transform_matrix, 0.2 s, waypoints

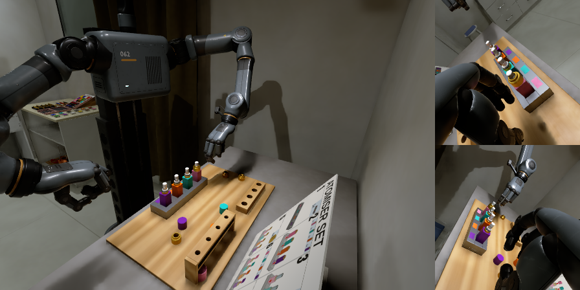R 470 -355 180, 1 34 -94, 4 94 34, 9, tips 18 28 107, 25 64 109, 6 44 75, -13 40 67. L 449 80 120, 0 0 -100, -7 100 0, 37, tips 17 -20 124, 26 -74 125, 6 -74 125, -13 -41 66. Camera 925 -482 493, -58 70 -40, 76 65 4
right matrix: -0.999 0.037 0.013 0.470 0.039 0.939 0.342 -0.355 0.001 0.342 -0.940 0.180; gripper: 0.009; thumb: 0.018 0.028 0.107; index: 0.025 0.064 0.109; middle: 0.006 0.044 0.075; ring: -0.013 0.040 0.067
left matrix: -0.997 -0.072 0.000 0.449 -0.072 0.997 -0.001 0.080 0.000 -0.001 -1.000 0.120; gripper: 0.037; thumb: 0.017 -0.020 0.124; index: 0.026 -0.074 0.125; middle: 0.006 -0.074 0.125; ring: -0.013 -0.041 0.066

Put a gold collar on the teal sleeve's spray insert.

right matrix: -0.999 0.049 0.017 0.470 0.052 0.939 0.339 -0.355 0.000 0.340 -0.940 0.180; index: 0.025 0.063 0.109; middle: 0.006 0.044 0.074; ring: -0.013 0.040 0.066
left matrix: -0.729 -0.684 0.003 0.456 -0.684 0.729 -0.001 0.107 -0.002 -0.003 -1.000 0.094; index: 0.026 -0.073 0.125; ring: -0.013 -0.041 0.065
